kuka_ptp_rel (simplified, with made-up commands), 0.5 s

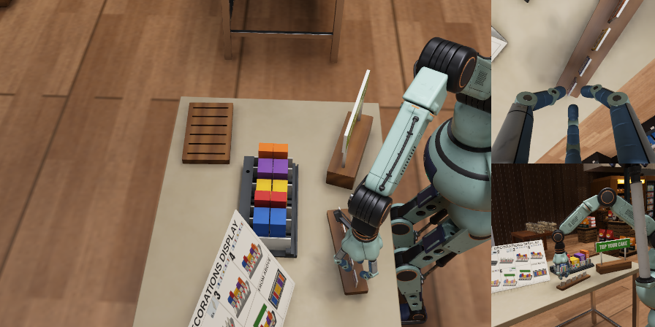R joints -55 38 88 -8 50 -129, 312 457 79, 0 -1 -100, -99 -15 1, 28, tips 0 -22 146, 19 11 147, -19 11 146. Torso joints 281. Base. Camera 494 1274 1389, 7 -65 -75, -100 -8 -2

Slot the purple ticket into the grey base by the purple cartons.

PTP_REL {A1 -0.32, A2 0.55, A3 0.46, A4 -0.18, A5 -1.17, A6 -0.48}
GRIP(28.4)
